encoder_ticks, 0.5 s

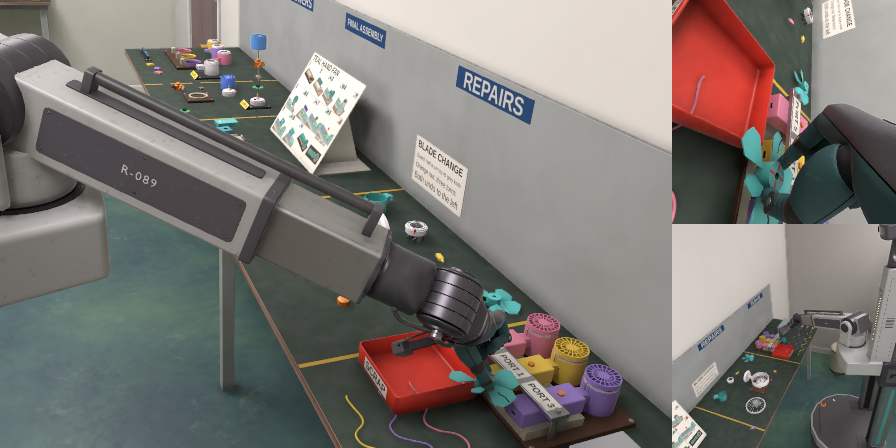R joints 49 71 119 49 -56 -128, 558 -407 81, 35 -34 -87, 70 71 0, 6, tips 16 28 122, 16 64 123, 7 32 72, -8 29 65, -17 31 58. Torso joints 698. Base. Camera -156 -884 712, 58 69 -44, 78 -62 7
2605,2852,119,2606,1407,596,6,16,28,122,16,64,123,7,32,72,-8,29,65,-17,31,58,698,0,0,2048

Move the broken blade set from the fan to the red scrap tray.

2550,2820,59,2619,1467,608,0,17,35,120,17,58,121,7,32,71,-8,29,64,-17,31,59,698,0,0,2048
